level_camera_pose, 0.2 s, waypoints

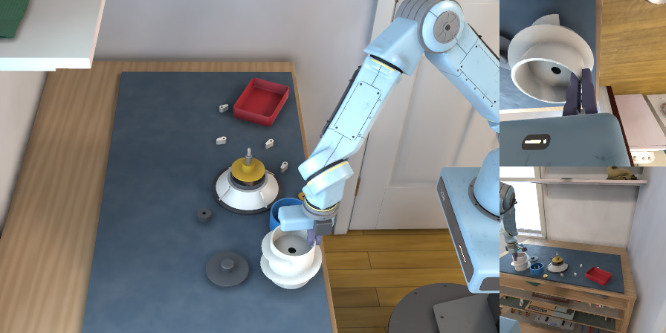R 172 1041 886, 0 100 0, 99 0 15, 3. Base. Camera 1158, 3 69 72, 100 -4 0
R543760472500600500599500515003 B500500500

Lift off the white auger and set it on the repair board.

R543762471500600500599500515000
